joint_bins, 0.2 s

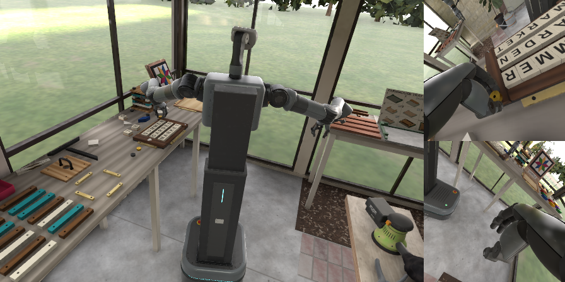R joints -2 73 5 65 109 -92 -100, 371 -618 937, -1 -2 -100, 28 96 -2, 44, tips 17 17 124, 26 77 125, 6 77 124, -13 40 67. L joints 32 53 -15 52 90 -100 -109, 514 479 894, 0 0 -100, 15 99 0, 19, tips 17 -29 123, 25 -65 124, 6 -64 124, -13 -42 56. Torso joints 745. Base. Camera -1212 63 1744, 86 1 -51, 6 -100 8

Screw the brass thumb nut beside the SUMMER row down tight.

127 128 128 129 128 128 128 116 128 128 128 128 128 128 128 128 128 128 128 128 146 122 114 107 118 113 91 11 127 133 130 129 125 129 128 125 129 128 127 127 128 128 128 128
